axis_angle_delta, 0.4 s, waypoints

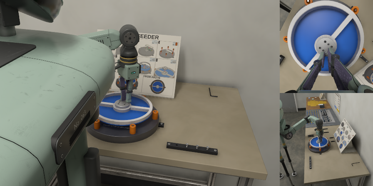R 640 -117 101, 0 0 -100, 78 63 0, 9. Base. Camera -261 -306 589, 88 14 -45, 17 -98 4

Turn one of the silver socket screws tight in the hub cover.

position: 0.1 -0.1 0.1; rotation: -0.08 -0.01 -1.00 3.0; gripper: 2.4
base: 0.0 0.0 0.0
